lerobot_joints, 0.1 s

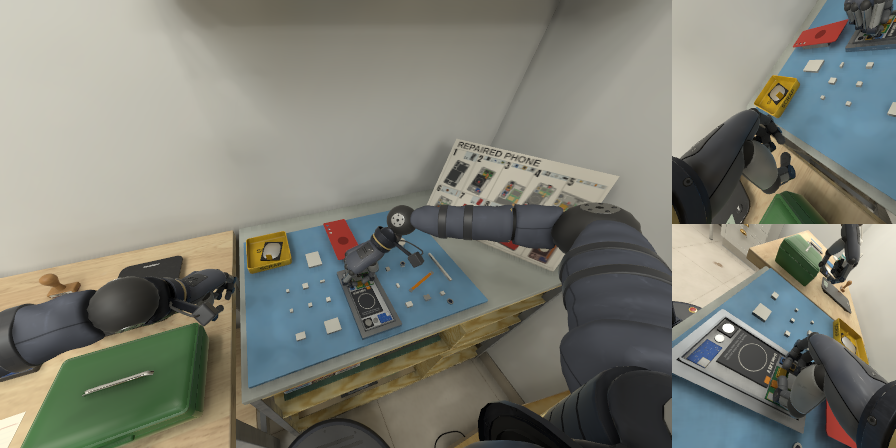R joints 81 54 -104 101 118 -49 -63, 453 -167 905, -4 2 -100, -6 100 2, 4, tips 18 33 107, 18 59 108, 7 44 66, -10 41 59, -22 41 54. L joints 82 63 -99 133 46 -57 57, 440 168 969, 0 0 -100, -90 43 0, 6, tips 18 -32 106, 18 -61 108, 7 -43 74, -10 -40 66, -21 -39 59. Torso joints 741. Base. Camera 131 -20 1458, 71 -18 -68, -24 -97 0
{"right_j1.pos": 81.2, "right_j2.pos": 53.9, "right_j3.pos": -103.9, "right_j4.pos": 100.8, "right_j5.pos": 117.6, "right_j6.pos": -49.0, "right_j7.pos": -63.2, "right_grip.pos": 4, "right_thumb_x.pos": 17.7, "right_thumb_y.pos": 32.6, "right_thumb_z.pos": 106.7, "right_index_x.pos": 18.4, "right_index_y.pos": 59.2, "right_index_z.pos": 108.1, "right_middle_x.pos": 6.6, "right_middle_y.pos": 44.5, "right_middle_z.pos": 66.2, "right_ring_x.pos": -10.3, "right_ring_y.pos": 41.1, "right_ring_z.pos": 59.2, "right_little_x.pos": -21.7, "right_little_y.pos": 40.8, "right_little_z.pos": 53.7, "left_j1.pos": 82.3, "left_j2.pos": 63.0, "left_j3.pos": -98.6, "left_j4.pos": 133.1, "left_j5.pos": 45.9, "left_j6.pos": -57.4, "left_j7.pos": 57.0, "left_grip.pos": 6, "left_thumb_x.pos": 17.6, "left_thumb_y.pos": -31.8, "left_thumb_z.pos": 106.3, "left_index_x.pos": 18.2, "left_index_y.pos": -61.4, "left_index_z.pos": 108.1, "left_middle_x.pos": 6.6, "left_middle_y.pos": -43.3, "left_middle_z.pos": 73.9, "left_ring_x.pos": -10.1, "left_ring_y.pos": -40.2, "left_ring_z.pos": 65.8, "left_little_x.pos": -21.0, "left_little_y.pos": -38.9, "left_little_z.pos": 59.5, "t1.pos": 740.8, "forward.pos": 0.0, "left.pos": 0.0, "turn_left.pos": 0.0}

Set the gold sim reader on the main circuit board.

{"right_j1.pos": 81.0, "right_j2.pos": 53.8, "right_j3.pos": -103.8, "right_j4.pos": 100.5, "right_j5.pos": 117.6, "right_j6.pos": -48.9, "right_j7.pos": -63.4, "right_grip.pos": 0, "right_thumb_x.pos": 17.7, "right_thumb_y.pos": 34.5, "right_thumb_z.pos": 105.9, "right_index_x.pos": 18.4, "right_index_y.pos": 57.7, "right_index_z.pos": 107.6, "right_middle_x.pos": 6.6, "right_middle_y.pos": 44.5, "right_middle_z.pos": 66.1, "right_ring_x.pos": -10.5, "right_ring_y.pos": 41.2, "right_ring_z.pos": 58.9, "right_little_x.pos": -21.3, "right_little_y.pos": 40.8, "right_little_z.pos": 53.7, "left_j1.pos": 82.3, "left_j2.pos": 63.0, "left_j3.pos": -98.6, "left_j4.pos": 133.0, "left_j5.pos": 46.0, "left_j6.pos": -57.4, "left_j7.pos": 57.0, "left_grip.pos": 6, "left_thumb_x.pos": 17.8, "left_thumb_y.pos": -32.1, "left_thumb_z.pos": 106.3, "left_index_x.pos": 18.2, "left_index_y.pos": -61.3, "left_index_z.pos": 108.0, "left_middle_x.pos": 6.5, "left_middle_y.pos": -43.7, "left_middle_z.pos": 73.5, "left_ring_x.pos": -10.2, "left_ring_y.pos": -40.4, "left_ring_z.pos": 65.4, "left_little_x.pos": -20.7, "left_little_y.pos": -38.8, "left_little_z.pos": 59.6, "t1.pos": 740.8, "forward.pos": 0.0, "left.pos": 0.0, "turn_left.pos": 0.0}
